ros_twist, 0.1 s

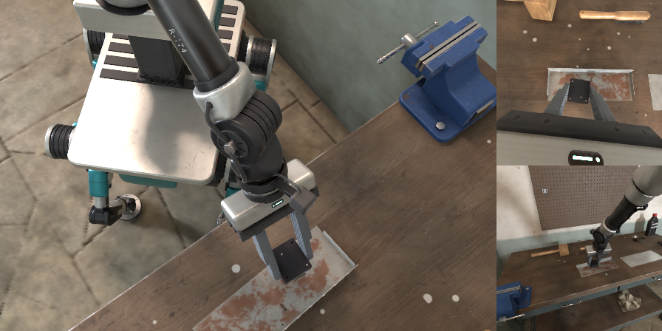R 500 366 954, 37 31 -88, 65 -76 0, 50. Camera 690 327 1742, -40 -6 -92, -15 99 0

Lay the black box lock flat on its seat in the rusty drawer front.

twist: {linear: {x: 0.079, y: -0.034, z: -0.050}, angular: {x: 0.03, y: -0.03, z: 0.18}}
gripper: {position: 0.040}
